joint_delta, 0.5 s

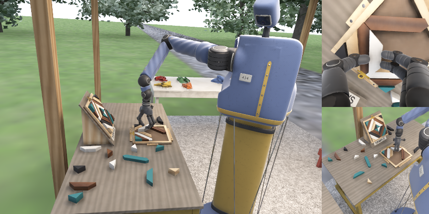R joints 78 122 -118 124 -54 -14 4, 142 -706 897, 0 1 -100, 15 99 1, 25, tips 0 -25 159, 15 23 160, -15 23 160. Torso joints 866. Base. Camera 1479 120 1659, -83 -44 -35, -49 87 6

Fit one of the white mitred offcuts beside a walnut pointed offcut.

R511495481495509492491486t500509495i500493497m500492496 B500500500
